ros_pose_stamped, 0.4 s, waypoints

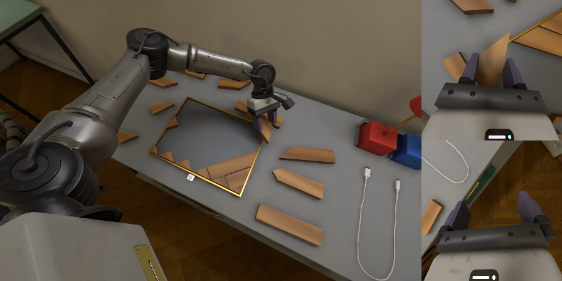R 415 -384 166, 48 -7 -88, -16 -99 -1, 94. L 553 237 88, -8 -53 -84, -99 15 0, 48. Base. Head 56 63. Camera 195 52 652, 25 37 -89, 83 -56 0
right_pose: {position: {x: 0.4150, y: -0.3845, z: 0.1656}, orientation: {x: 0.965, y: -0.080, z: 0.248, w: 0.018}}
right_gripper: {position: 0.0940}
left_pose: {position: {x: 0.5530, y: 0.2370, z: 0.0882}, orientation: {x: 0.624, y: -0.729, z: 0.184, w: 0.213}}
left_gripper: {position: 0.0478}
base: {forward: 0.0000, left: 0.0000, turn_left: 0.000}
head: {pan: 0.974, tilt: 1.106}

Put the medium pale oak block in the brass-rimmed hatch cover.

right_pose: {position: {x: 0.4150, y: -0.3846, z: 0.1654}, orientation: {x: 0.966, y: -0.077, z: 0.248, w: 0.018}}
left_pose: {position: {x: 0.5341, y: 0.2463, z: 0.0666}, orientation: {x: 0.585, y: -0.760, z: 0.173, w: 0.223}}
left_gripper: {position: 0.0379}
base: {forward: 0.0005, left: 0.0003, turn_left: 0.000}
head: {pan: 0.968, tilt: 1.106}
